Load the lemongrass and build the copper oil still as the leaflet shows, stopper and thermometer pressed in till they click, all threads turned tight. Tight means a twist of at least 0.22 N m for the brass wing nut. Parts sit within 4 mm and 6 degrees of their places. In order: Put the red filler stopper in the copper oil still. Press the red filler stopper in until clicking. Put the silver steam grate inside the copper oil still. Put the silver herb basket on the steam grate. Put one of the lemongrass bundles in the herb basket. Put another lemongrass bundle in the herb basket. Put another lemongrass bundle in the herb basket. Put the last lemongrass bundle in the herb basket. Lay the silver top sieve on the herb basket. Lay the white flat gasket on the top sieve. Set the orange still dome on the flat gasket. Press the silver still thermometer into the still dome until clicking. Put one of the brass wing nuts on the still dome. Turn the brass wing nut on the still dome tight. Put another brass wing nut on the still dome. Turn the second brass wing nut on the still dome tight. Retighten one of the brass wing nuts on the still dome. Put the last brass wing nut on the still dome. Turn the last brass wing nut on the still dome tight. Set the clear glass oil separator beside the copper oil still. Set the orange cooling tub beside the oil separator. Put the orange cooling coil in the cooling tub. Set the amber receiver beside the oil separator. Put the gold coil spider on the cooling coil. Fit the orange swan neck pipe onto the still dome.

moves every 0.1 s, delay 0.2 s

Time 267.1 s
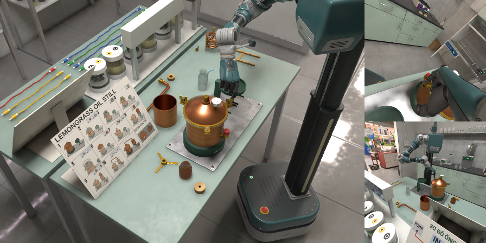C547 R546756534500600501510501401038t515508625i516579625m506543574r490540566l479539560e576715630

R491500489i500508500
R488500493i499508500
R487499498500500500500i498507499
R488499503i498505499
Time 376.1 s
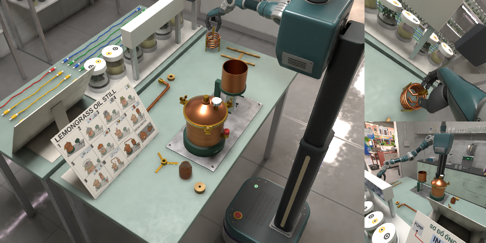C547 R539778686501600500418501558027t515526624i523567625m506568625r490540566l479539560e609712610

hold
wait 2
Rt500504500i500496500m500496500
hold
Rt500504500i500496500m500495500
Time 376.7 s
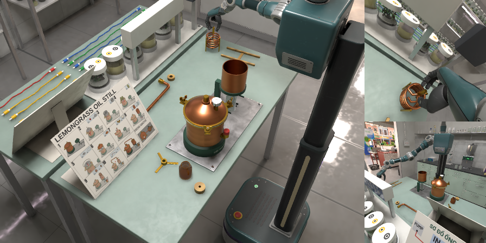C547 R539777687501600500418501558027t515526624i523567625m506568625r490540566l479539560e609712610

Rt500504500i500496500m500495500
Ri500496500m500495500
Rt500503500i500495500m500495500
Rt500504500i500495500m500495500
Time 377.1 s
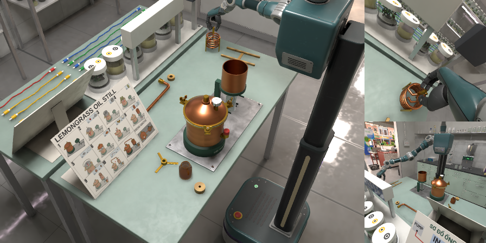C547 R539777687501600500418501558014t515532624i523561625m506561625r490540566l479539560e609712610

Rt500504500i500495500m500495500
Rt500504500i500495500m500495500
Rt500499500i500495500m501500500
R501499498t500502499i500498499m500498499
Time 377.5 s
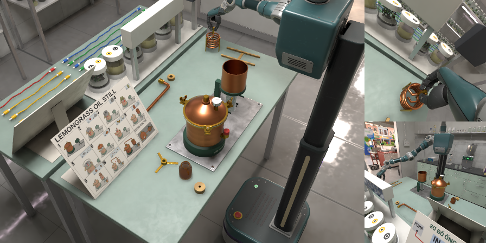C547 R539777687501600500418501558006t515535625i524555626m506556626r490540566l479539560e609712610

Rt501509497i499497498m500495497r500500498l500500499
Rt501514496i499496498m499493497r500500497l500500497
hold
Rr500500497l501500497
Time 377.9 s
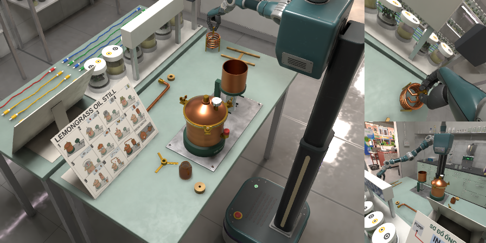C547 R539777687501600500418501558004t515535624i524554625m506555625r490540565l479539559e609712610

Rt500510497r500500497
Ri498495498l501501498
Rr500500497l500500498
hold
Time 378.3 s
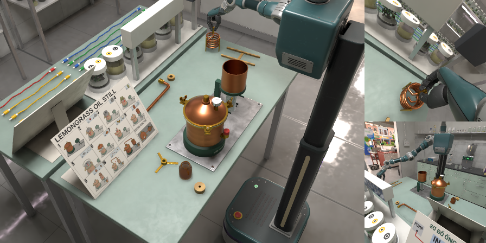C547 R540777687501600500418501558002t516537624i524554625m506555625r491540561l480539555e609712610

R501494498i499495498r500500497l500500498
R501485498
R501474493501498500500t500511496r499501498l500501498
R502468481500493500500t501513496i499494498m500493497
R504466469500488500500t501514495i498493497m500492496l500501499
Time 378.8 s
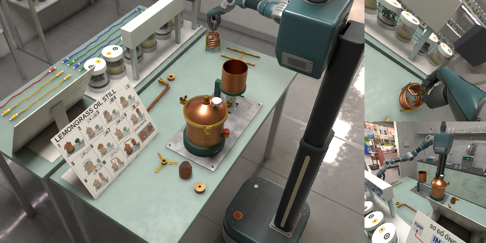C547 R540775687501600499418501558002t515537624i523554625m506555625r491540558l479540553e610712610

R506467459500484500500t501515495r500501499l500501499
R506468454499481500500i498492497
R506469452499480500500r500502499l500501499
R505468453499480500500
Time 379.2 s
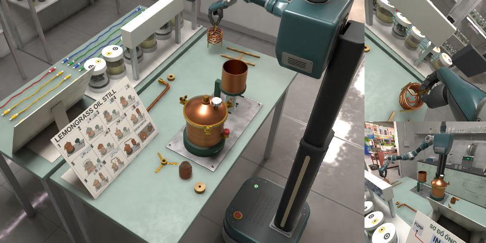C547 R541762676501600501411500545002t516537624i523554625m506555625r490541557l478541551e623713610

R505468453499480500500
R506468453499481500500
R506468453499481500500
R506467454499480500500
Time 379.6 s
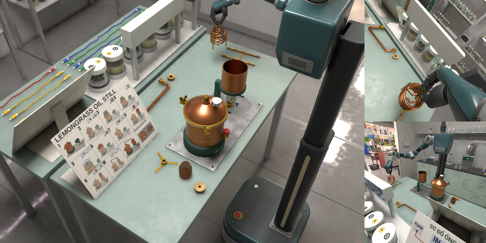C547 R543749656501600501402501517002t516537624i523554625m506555625r490543556l478542550e635711610

R505466454499480500500
R505466454499480500500
R505466454499481500500
R505466454499481500500
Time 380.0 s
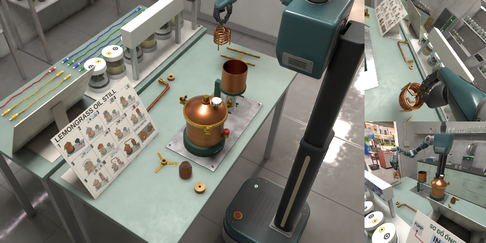C547 R545736637501600501401501489002t516537624i523554625m506555625r490543556l478542550e641707611

R505466454499480500500
R505466454499480500500
R505466455499481500500
R506468454499481500500
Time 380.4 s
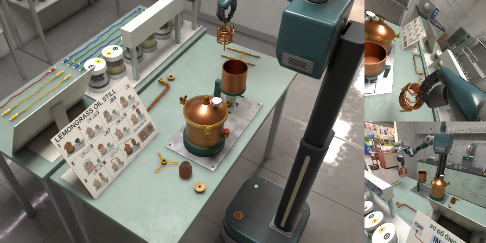C547 R547722618501600501408501462002t516537624i523554625m506555625r490543556l478542550e641704614

R506471452499480500500t500514495
R505476450499480500500
R505482449499480500500
R506487447499481500500
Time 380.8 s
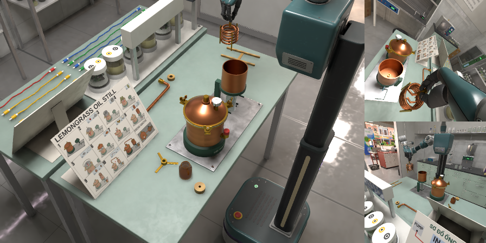C547 R549709596501600501424501435002t515537624i523554625m506555625r490543556l478542550e633701617

R506493445499481500500e472511496
R506498447499482500500e471513493
R505502453499484500500
R505506464499488500500
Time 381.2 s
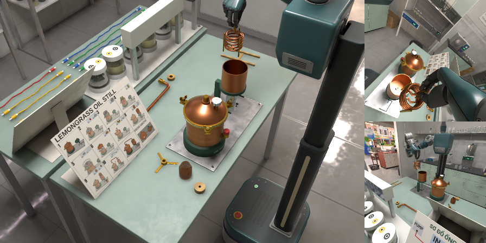C547 R551705574500600501445501416002t515537624i523554625m506555625r490543556l478542550e621705616

R503511479500493499500
R502512491500497500500
hold
R500501499
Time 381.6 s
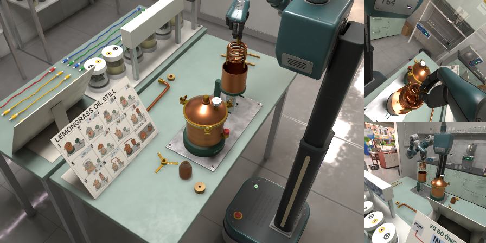C547 R553708562501600501458501409002t515537624i523554625m506555625r490543556l478542550e617709613

hold
hold
hold
hold
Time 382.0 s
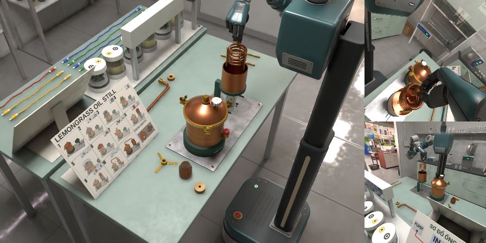C547 R553710562500600500459501409002t515537624i523554625m506555625r490543556l478542550e618709613

hold
hold
R500500498
hold
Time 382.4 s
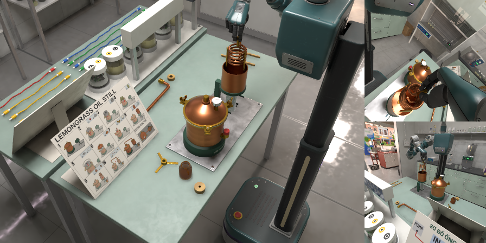C547 R553709562500600500459500409002t515537624i523554625m506555625r490543556l478542550e618709613

hold
hold
R499503498
R498508498
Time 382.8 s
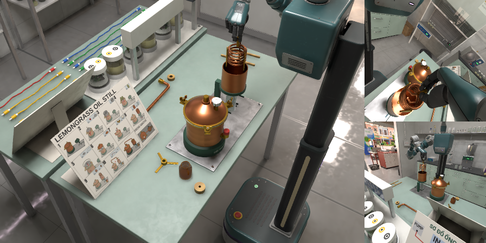C547 R552710562500600500459500409002t515537624i523554625m506555625r490543556l478542550e618709613

R499511499
R500512499
R501515498
R501520498
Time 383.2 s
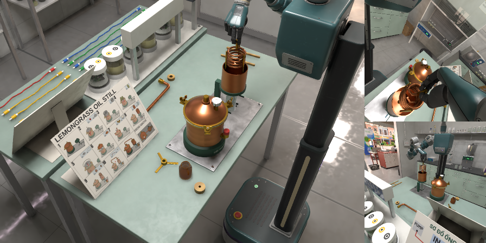C547 R552714562501600500458501409002t515537624i523554625m506555625r490543556l478542550e620711612

R500527498
R500531498
R501530498
R501525499
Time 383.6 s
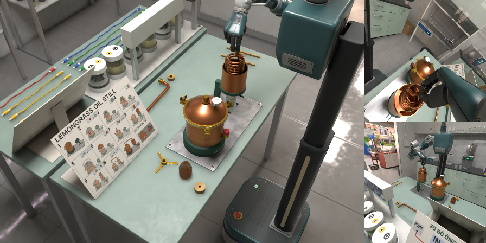C547 R552724562501600500459501409002t515537624i523554625m506555625r490543556l478542550e624713610

R500518499
R500511499
R500505498
hold
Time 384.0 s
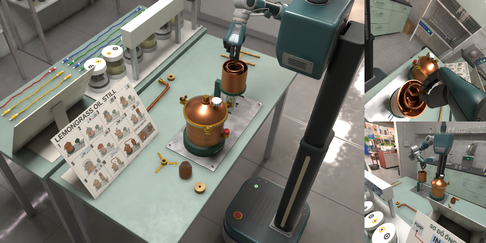C547 R552734562501600500459501409002t515537624i523554625m506555625r490543556l478542550e630716607

hold
hold
hold
hold
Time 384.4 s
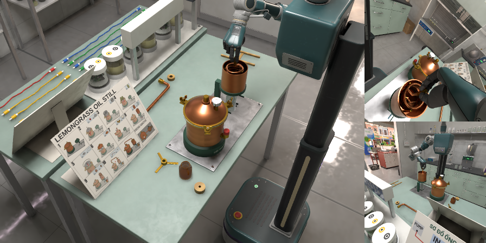C547 R552735562501600500459501409002t515537624i523554625m506555625r490543556l478542550e630716607

R500499499
R499500499
hold
R500499499
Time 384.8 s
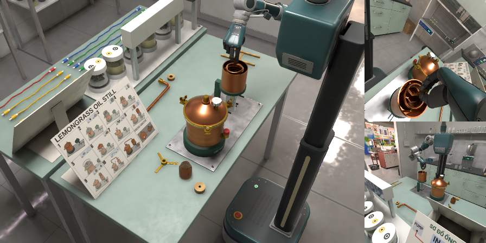C547 R552735563501600500459501409002t515537624i523554625m506555625r490543556l478542550e630716607

hold
Rt499514495i499493497m500491495
hold
hold
